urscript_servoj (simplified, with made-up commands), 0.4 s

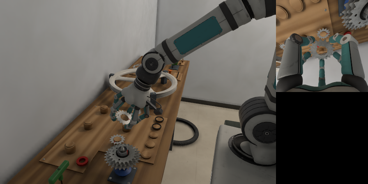R joints -4 -8 135 0 29 -17, 496 34 137, 41 3 -91, 85 37 39, 73, tips 0 -45 147, 43 -14 146, 26 36 146, -26 36 146, -43 -14 147. Torso joints 565. Camera 200 604 553, 35 -83 -44, -91 -40 2
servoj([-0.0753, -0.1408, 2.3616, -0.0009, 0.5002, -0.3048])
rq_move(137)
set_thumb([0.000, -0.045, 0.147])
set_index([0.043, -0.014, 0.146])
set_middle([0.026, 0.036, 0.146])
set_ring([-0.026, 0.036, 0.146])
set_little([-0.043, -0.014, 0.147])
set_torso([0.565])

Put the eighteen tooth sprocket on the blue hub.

servoj([-0.3100, -0.1363, 2.2949, -0.0102, 0.7188, 0.1113])
rq_move(161)
set_thumb([0.000, -0.043, 0.146])
set_index([0.041, -0.013, 0.146])
set_middle([0.025, 0.035, 0.146])
set_ring([-0.025, 0.034, 0.146])
set_little([-0.041, -0.013, 0.146])
